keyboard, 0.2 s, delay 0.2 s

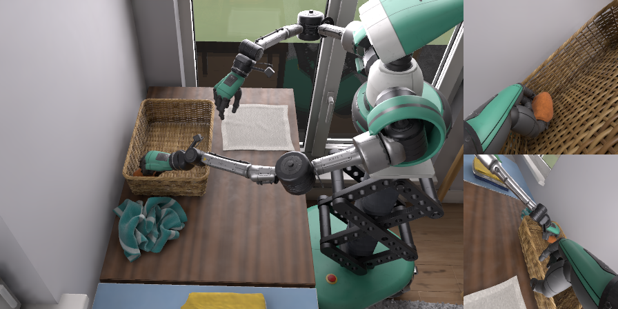R -11 969 1123, -6 100 -6, -70 -8 -71, 25, tips 15 19 124, 15 75 126, 6 43 74, -10 40 66, -21 39 60. L -278 1106 976, -43 90 8, 87 43 -23, 14, tips 15 -29 125, 16 -73 125, 7 -44 68, -10 -41 60, -21 -40 55. Base. Camera 1141, 0 72 69, 100 0 0

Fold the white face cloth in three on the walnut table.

L> z19 thumb -1 -2 1 index 1 3 0 middle 0 1 -1
